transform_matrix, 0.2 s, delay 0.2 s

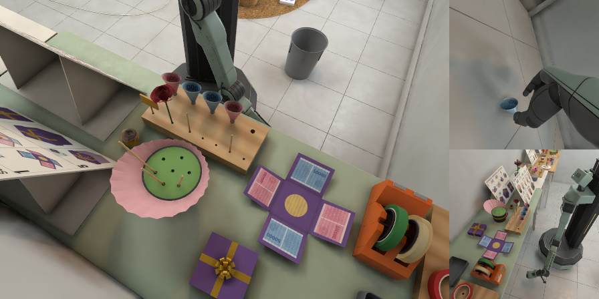R 455 325 78, 6 -46 -89, 99 11 1, 30, tips 19 23 149, 19 90 150, 8 53 90, -13 48 79. Camera 944 165 1369, -46 -2 -89, -11 99 4
matrix: -0.090 0.994 0.056 0.455 0.882 0.106 -0.458 0.325 -0.462 0.008 -0.887 0.078; gripper: 0.030; thumb: 0.019 0.023 0.149; index: 0.019 0.090 0.150; middle: 0.008 0.053 0.090; ring: -0.013 0.048 0.079

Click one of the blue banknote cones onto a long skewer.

matrix: -0.102 0.993 0.055 0.456 0.881 0.116 -0.458 0.322 -0.461 0.002 -0.887 0.069; index: 0.019 0.089 0.150; ring: -0.013 0.048 0.080
